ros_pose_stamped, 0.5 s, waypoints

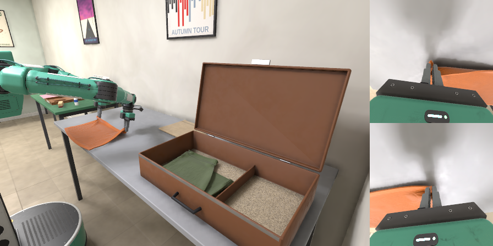R 623 -198 846, -23 0 -97, 0 -100 0, 6. L 624 222 849, -23 0 -97, 0 -100 0, 6. Base. Camera 27 -1348 1345, 66 66 -35, 70 -71 -1
right_pose: {position: {x: 0.6227, y: -0.1979, z: 0.8461}, orientation: {x: 0.993, y: 0.001, z: -0.117, w: 0.001}}
right_gripper: {position: 0.0060}
left_pose: {position: {x: 0.6235, y: 0.2216, z: 0.8491}, orientation: {x: -0.993, y: 0.002, z: 0.114, w: 0.002}}
left_gripper: {position: 0.0057}
base: {forward: 0.0000, left: 0.0000, turn_left: 0.000}

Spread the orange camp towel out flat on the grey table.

right_pose: {position: {x: 0.6876, y: -0.1972, z: 0.8373}, orientation: {x: 0.994, y: 0.001, z: -0.112, w: 0.001}}
right_gripper: {position: 0.0073}
left_pose: {position: {x: 0.6886, y: 0.2208, z: 0.8401}, orientation: {x: -0.994, y: 0.002, z: 0.111, w: 0.002}}
left_gripper: {position: 0.0073}
base: {forward: 0.0000, left: 0.0003, turn_left: 0.000}
